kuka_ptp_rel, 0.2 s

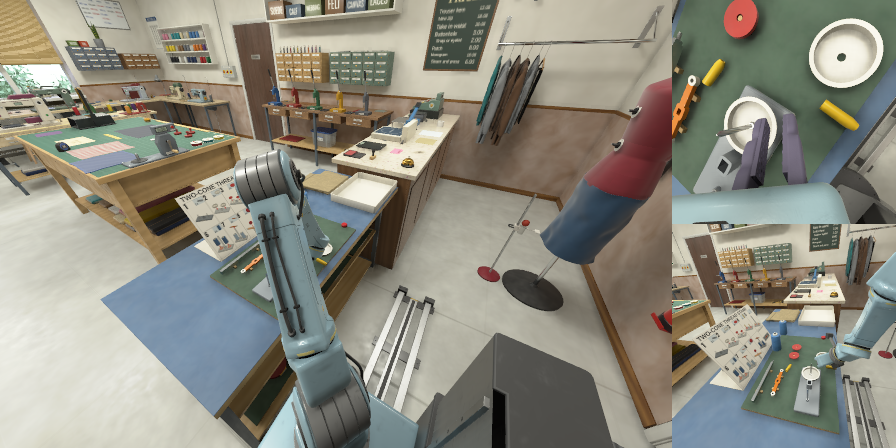R joints 31 35 -25 127 -39 -31 -117, 409 -384 83, 49 -39 -78, -74 -66 -14, 15. Torso joints 488. Base. Head -59 36. Camera -15 110 691, 41 -69 -59, -86 -51 0

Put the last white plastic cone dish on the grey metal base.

PTP_REL {A1 3.80, A2 1.10, A3 -0.06, A4 -3.21, A5 -0.46, A6 4.42, A7 5.02}
GRIP(20.0)
